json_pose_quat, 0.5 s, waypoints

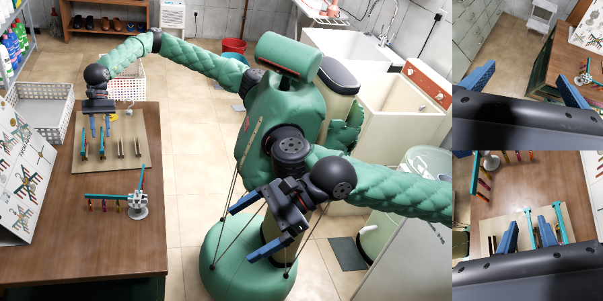R 700 -5 962, -5 65 -76, 100 8 0, 36. L 361 643 1193, 78 7 -62, 11 -99 2, 110. Base. Camera 559 1081 1770, -23 -75 -62, -97 19 13
{"right": {"position": [0.700, -0.005, 0.962], "rotation": [0.254, -0.639, -0.688, -0.234], "gripper": 0.036}, "left": {"position": [0.361, 0.643, 1.193], "rotation": [0.016, -0.898, -0.052, -0.437], "gripper": 0.110}, "base": [0.000, 0.000, 0.000]}

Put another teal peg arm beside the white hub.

{"right": {"position": [0.700, -0.004, 0.922]}}
